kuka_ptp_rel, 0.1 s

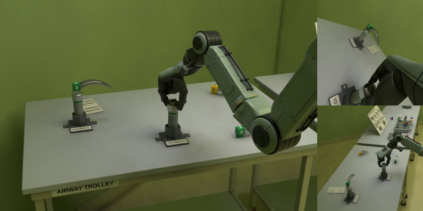R joints -8 22 102 9 -88 -18, 676 133 130, 3 -5 -100, 89 46 0, 20, tips 19 28 148, 20 81 150, 8 54 76, -14 50 68. Torso joints 685. Base. Camera -489 646 697, 85 -34 -41, -37 -93 -1

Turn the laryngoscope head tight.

PTP_REL {A1 -1.02, A2 -0.52, A3 0.65, A4 -3.80, A5 0.11, A6 8.83}
GRIP(5.5)
